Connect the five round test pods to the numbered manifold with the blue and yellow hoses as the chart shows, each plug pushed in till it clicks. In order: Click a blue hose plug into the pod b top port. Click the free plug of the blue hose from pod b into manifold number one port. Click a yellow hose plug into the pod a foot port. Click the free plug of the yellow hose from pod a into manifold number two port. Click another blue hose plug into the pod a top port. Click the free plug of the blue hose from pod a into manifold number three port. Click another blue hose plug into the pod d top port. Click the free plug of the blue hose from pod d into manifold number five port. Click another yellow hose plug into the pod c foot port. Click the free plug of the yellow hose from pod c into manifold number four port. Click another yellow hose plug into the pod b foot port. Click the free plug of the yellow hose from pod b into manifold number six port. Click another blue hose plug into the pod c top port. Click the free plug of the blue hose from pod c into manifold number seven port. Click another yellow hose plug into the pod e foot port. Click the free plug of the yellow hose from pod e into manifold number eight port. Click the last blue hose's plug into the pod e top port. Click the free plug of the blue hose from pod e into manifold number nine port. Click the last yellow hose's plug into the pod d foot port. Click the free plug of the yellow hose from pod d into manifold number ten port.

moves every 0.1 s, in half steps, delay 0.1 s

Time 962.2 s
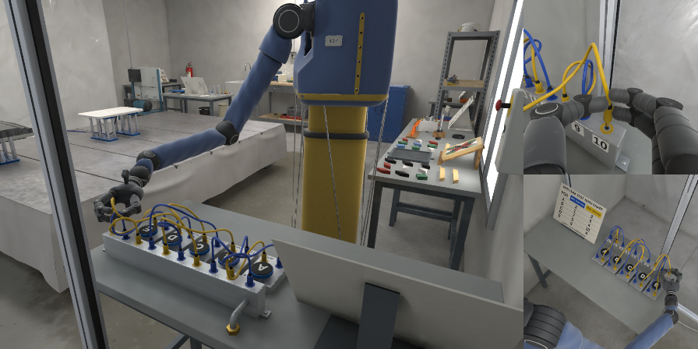C520 R387616482498517401400496501001t500485659i515505660m485512660e461587650

R503504495
R503504495
R501504497
R501504497
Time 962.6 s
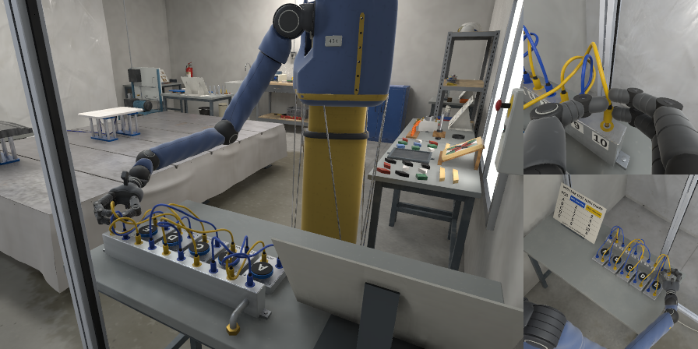C520 R387617481498518402400497501001t500485659i515505660m485512660e461587648

R502504499
R503504501
R503502503
hold
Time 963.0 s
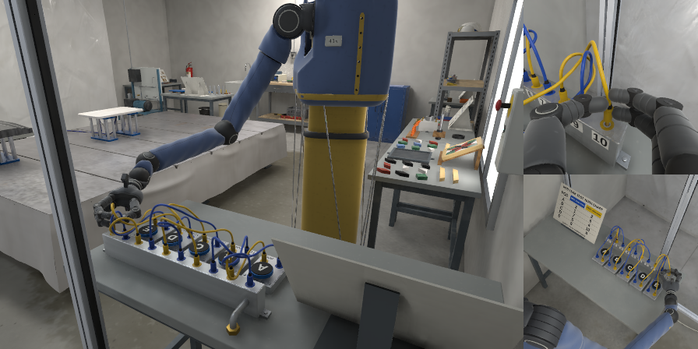C520 R387619480498518402400496502001t500485659i515505660m485512660e461587648

hold
hold
R503504503
R501508504
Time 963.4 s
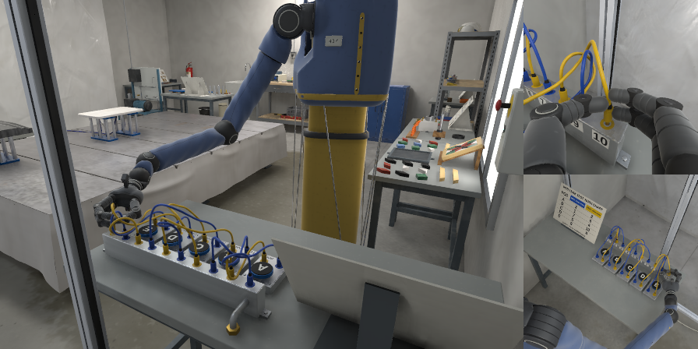C520 R387619481498518402400496502001t500485659i515505660m485512660e461587648

R503512501
R504514499
R504514501
R504516507
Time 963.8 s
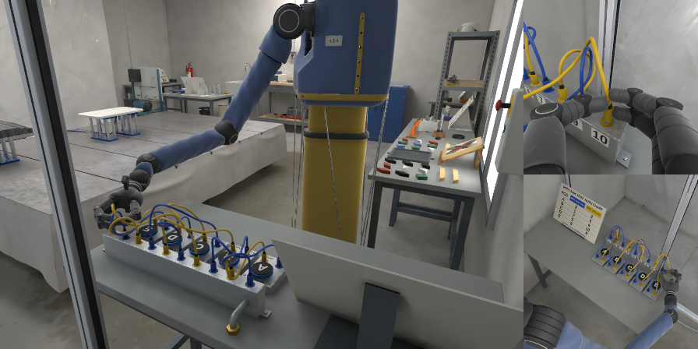C520 R386621480498518402400496502001t500485659i515505660m485512660e461587647

R504520505
R503522501
R504522501
hold
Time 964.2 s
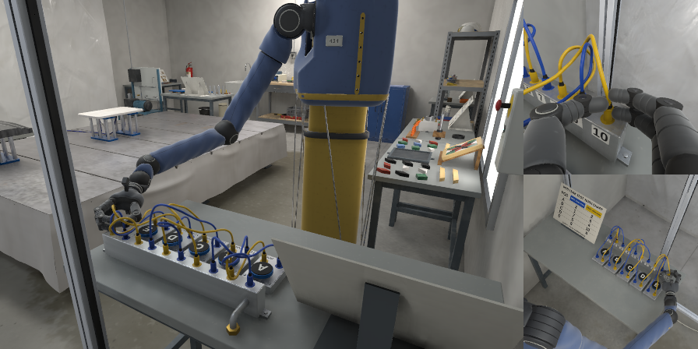C520 R386622480498518402400496502001t500485659i515505659m485512660e461587646

R503506503m500493497
R503496503
R503494503
R503494503
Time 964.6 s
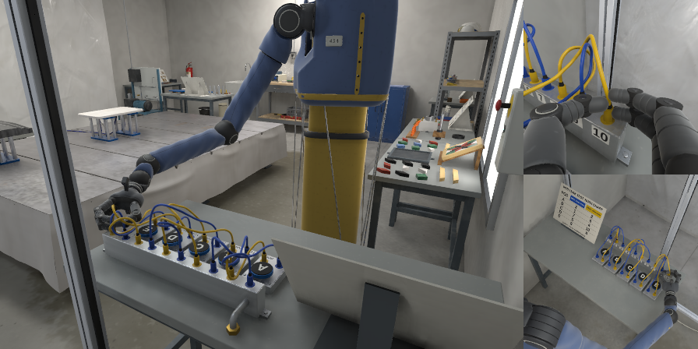C520 R386622481498518402400497502001t500485659i515505659m485512660e461587647

R503496503
R503498503
hold
R503500501
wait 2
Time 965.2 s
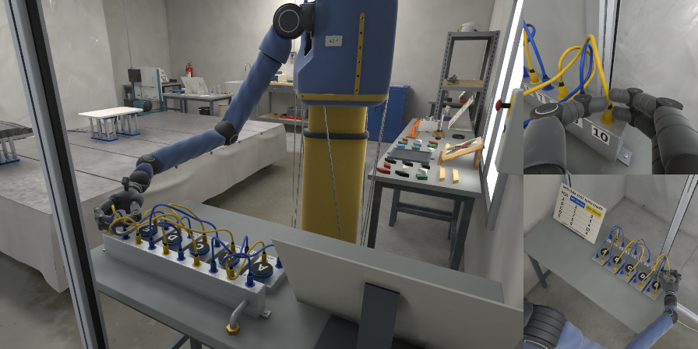C520 R387622481498518402400497502001t500485659i515505660m485512660e461587647

hold
R503498503t500505496i500499498m500497497
Rt500496499i500509500m500504499
Rt500491501i500516500m500509500
Rt500490502i500516501m500510501
Rt500493501
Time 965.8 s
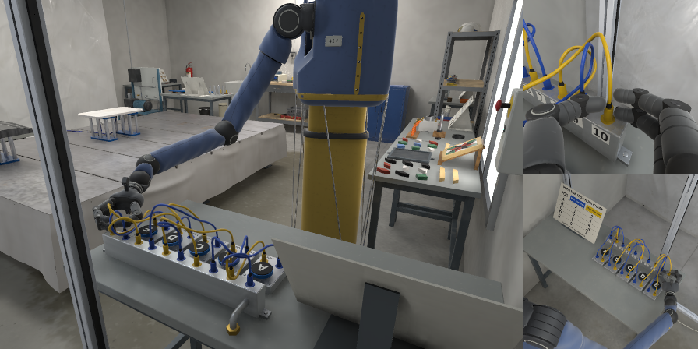C520 R387622481498518402400497502019t500478659i515519660m485519660e461587647

Rt500498499i500504500m500503500
hold
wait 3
R503496503
hold
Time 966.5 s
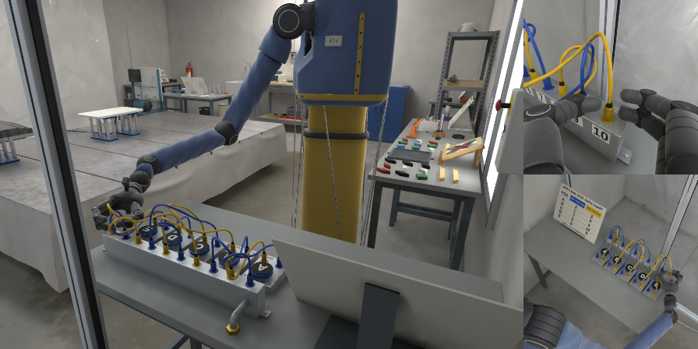C520 R387622481498518402400496502024t500476658i515523660m485522660e461587647

R502496506
R501496510
R501492523
R500486538
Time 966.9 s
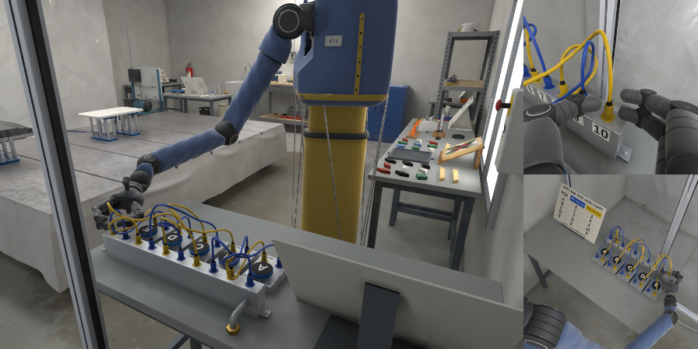C520 R387622483498518402400497502024t500476658i515523660m485522660e462587649

R495474565505500496500
R485464585509498489500
R468452593513498483500
R456444589518500477500
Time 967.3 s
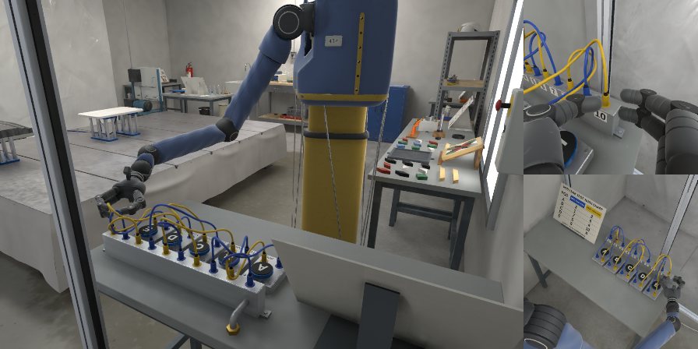C520 R383616498499524403400503501024t500476658i515523660m485522660e459584662

R454438588517502475500
R463438589513502477500e455454555
R482444595508504480500
R501452601503506484500
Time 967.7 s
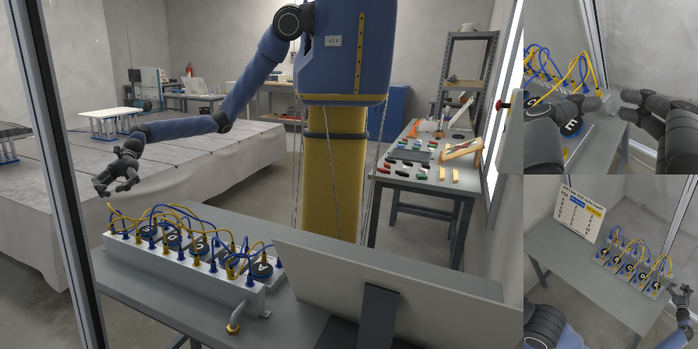C520 R375604517501533406402519505024t500476658i515523660m485522660e453577675

R523466606501508489500
R538478605498510494500
R552488605498516501500
R559490598500520506500
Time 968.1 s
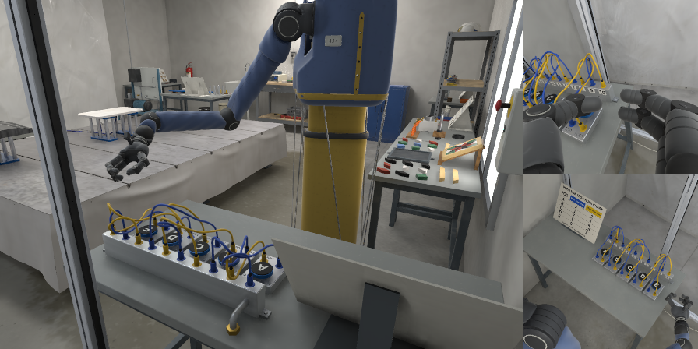C520 R381600539495534406404523514024t500476658i515523660m485522660e467579693

R566492594503524514500
R569490591505526520500
R567490579506526523500
R558492565506526523500
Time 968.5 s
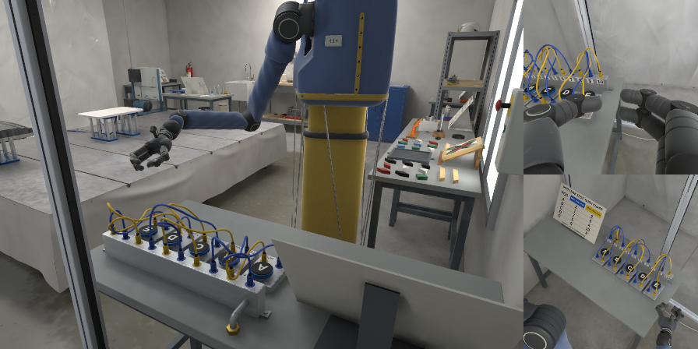C520 R394598557474535410406510531024t500476658i515523660m485522660e495584709

R543496545504520518500
R528498526502512512500
R513500513500506506500
hold
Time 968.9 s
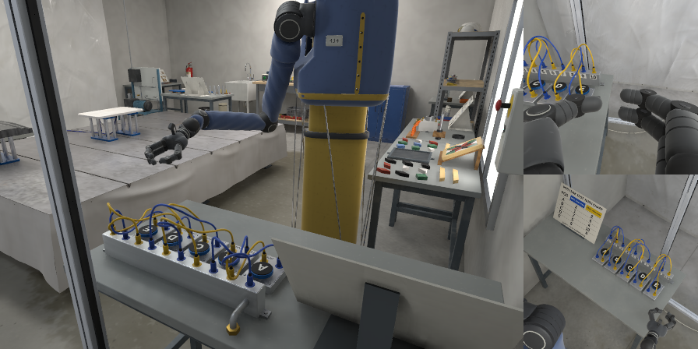C520 R400597564462534414409501541024t500476658i515523660m485522660e512587712

R502498499
hold
hold
hold
R504498499
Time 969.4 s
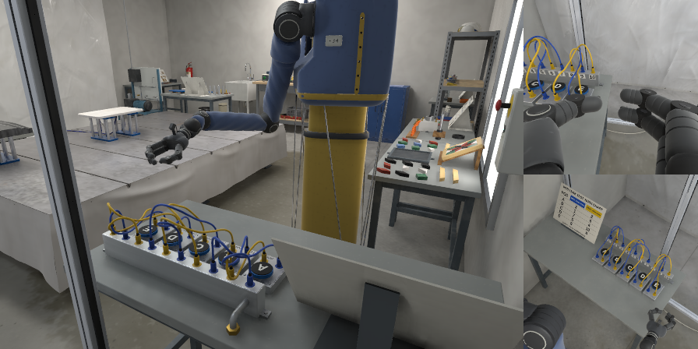C520 R400597564461534414409501541024t500476658i515523660m485522660e513587712

R503498497
hold
hold
hold
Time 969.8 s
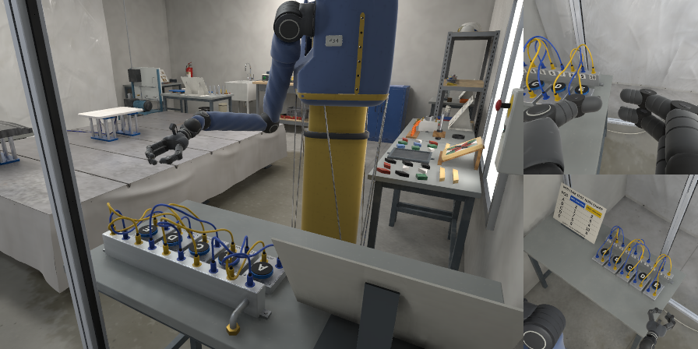C520 R400597564461534414409501541024t500476658i515523660m485522660e513587712

hold
hold
hold
hold
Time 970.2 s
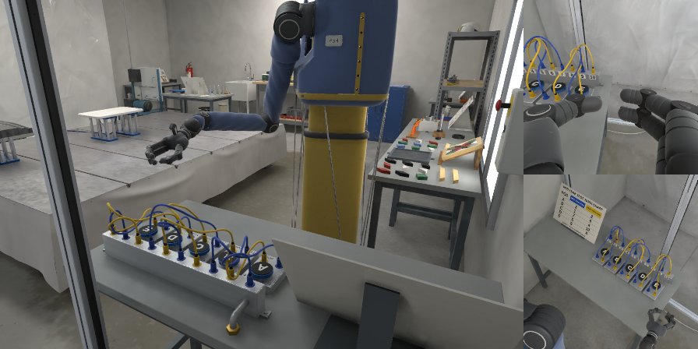C520 R400597564462534414409501541024t500476658i515523660m485522660e513587712

hold
hold
hold
hold
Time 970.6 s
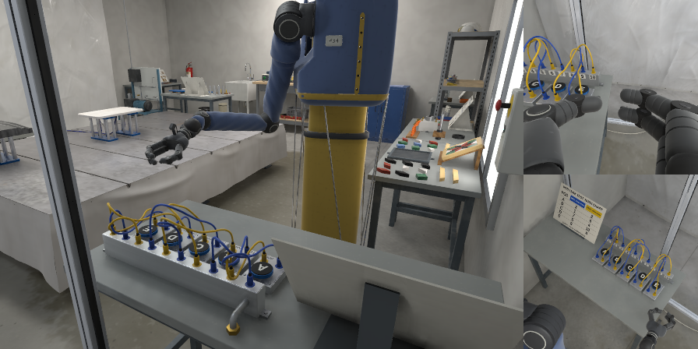C520 R400597564462534414409501541024t500476658i515523660m485522660e513587712

done
